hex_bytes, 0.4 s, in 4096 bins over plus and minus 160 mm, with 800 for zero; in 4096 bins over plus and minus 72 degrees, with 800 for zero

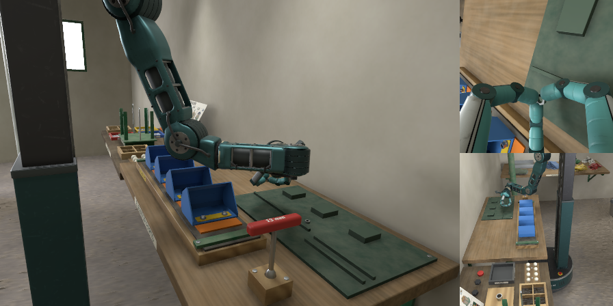R 123 303 847, -11 74 67, 12 67 -73, 7, tips 0 -6 135, 13 7 136, -13 7 136. Base. Camera 1242, 1 26 97, 100 -4 0

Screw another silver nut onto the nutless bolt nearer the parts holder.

5A594C3F28079B89D4FFF800800800800800800800800800800800800
